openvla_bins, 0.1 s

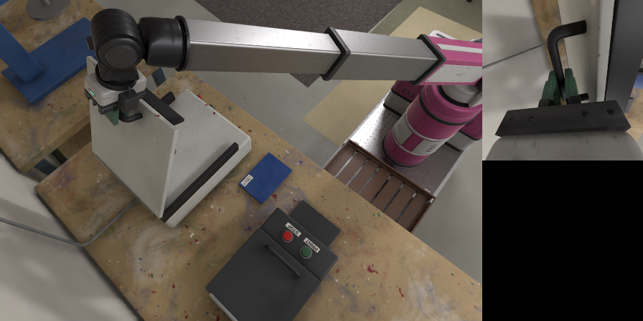R -259 -98 627, -34 51 79, 65 -47 59, 11. Camera 904, -5 -43 -90

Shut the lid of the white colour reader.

138 121 140 124 125 130 0
